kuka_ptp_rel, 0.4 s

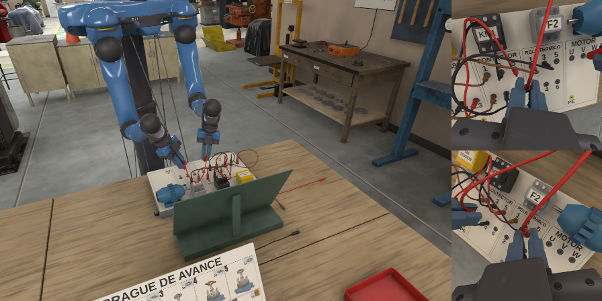R joints 12 10 113 26 -110 -16, 519 -215 181, 26 36 -89, 31 -91 -28, 10. L joints -30 31 82 13 -105 -8, 538 -98 169, 0 -24 -97, -67 -72 18, 10. Torso joints 786. Base. Camera 1351 -808 846, -60 62 -51, 73 69 -2

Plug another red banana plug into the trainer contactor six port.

R: PTP_REL {A1 -3.03, A2 -15.23, A3 2.19, A4 -5.40, A5 25.11, A6 -9.33}
R: GRIP(0.0)
L: PTP_REL {A1 -1.80, A2 -20.67, A3 16.64, A4 -4.10, A5 22.66, A6 -1.78}
L: GRIP(0.0)
SET_base({forward -0.3, left 0.1, turn_left 0.00})
